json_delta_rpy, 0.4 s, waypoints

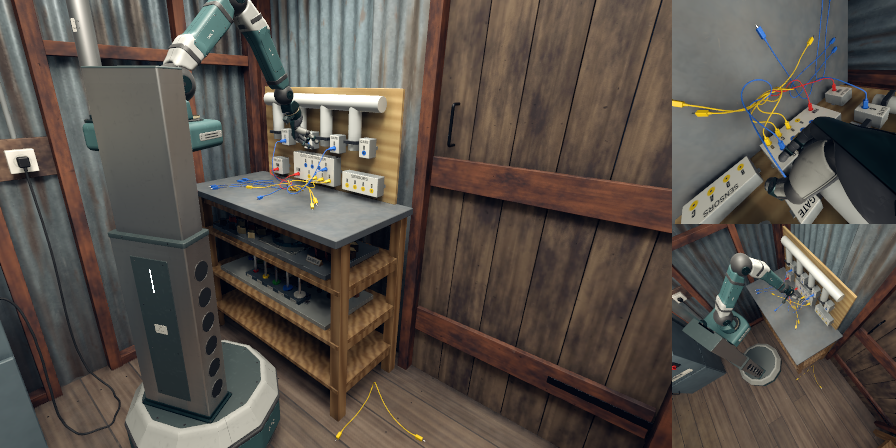R 551 -258 1095, 25 -76 -60, 53 63 -57, 16, tips 15 25 124, 15 69 125, 6 43 73. Base. Camera -915 -795 1325, 90 26 -35, 29 -96 1

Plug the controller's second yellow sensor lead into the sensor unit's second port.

{"arm": {"position": {"x": -21.5, "y": -5.4, "z": 0.9}, "rotation": {"roll": 16.5, "pitch": -4.1, "yaw": -27.6}, "index": {"index_x": -0.4, "index_y": 0.3, "index_z": 0.1}, "middle": {"middle_x": 0.0, "middle_y": 0.2, "middle_z": 0.7}}, "base": {"forward": 0.1, "left": 0.0, "turn_left": 0.0}}
